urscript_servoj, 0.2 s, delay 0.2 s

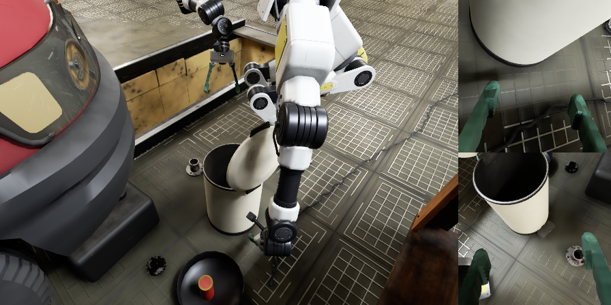R joints 120 6 -95 128 -59 -36 -70, 395 129 495, 4 60 -80, 100 -7 0, 124. L joints 65 69 -103 54 -3 53 -144, 256 620 172, -1 -60 -80, -85 -42 32, 95. Torso joints 20. Camera 413 1101 1083, -4 -71 -71, -100 5 0
servoj([2.0862, 0.1069, -1.6543, 2.2256, -1.0356, -0.6354, -1.2257]) # right
rq_move(0) # right
servoj([1.1377, 1.2093, -1.8002, 0.9366, -0.0531, 0.9306, -2.5067]) # left
rq_move(60) # left
set_torso([0.020])

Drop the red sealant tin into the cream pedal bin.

servoj([2.0861, 0.1061, -1.6544, 2.2257, -1.0361, -0.6360, -1.2250]) # right
servoj([1.4818, 1.1851, -1.9496, 0.9230, -0.4651, 0.7405, -2.7044]) # left
